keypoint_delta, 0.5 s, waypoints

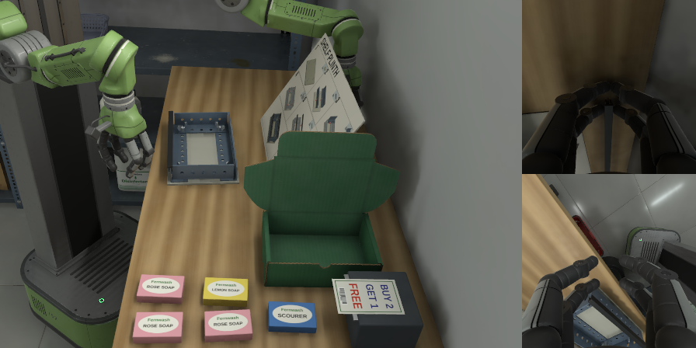R -245 696 916, 0 100 0, -87 1 49, 27, tips 18 -21 146, 18 22 147, -18 22 147, -18 -22 147. L 287 775 1315, 13 99 -5, 99 -13 3, 0, tips 18 8 146, 18 -6 147, -18 -13 147, -18 14 147. Base. Camera 791, 4 61 79, 100 -6 0

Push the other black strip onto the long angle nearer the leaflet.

R500500500496500502504500498t500500500i500500500m500500500r500500500 L498501546t500495499i500507498m500506498r500494498 B500500500
